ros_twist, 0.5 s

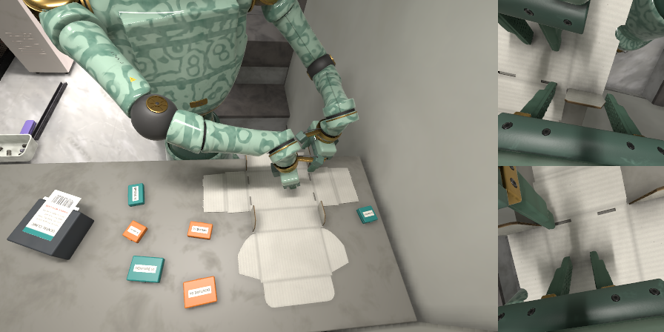R 491 181 17, 12 32 -94, 94 -33 1, 30. L 445 269 35, -2 -10 -100, -94 33 -1, 78. Base. Camera 710 -129 685, -41 27 -87, 42 90 8

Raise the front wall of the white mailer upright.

right_twist: {linear: {x: 0.000, y: 0.000, z: 0.000}, angular: {x: 0.00, y: 0.00, z: 0.00}}
right_gripper: {position: 0.030}
left_twist: {linear: {x: 0.043, y: -0.016, z: 0.056}, angular: {x: 0.01, y: 0.00, z: 0.00}}
left_gripper: {position: 0.073}
cmd_vel: {linear: {x: 0.000, y: 0.000}, angular: {z: 0.000}}
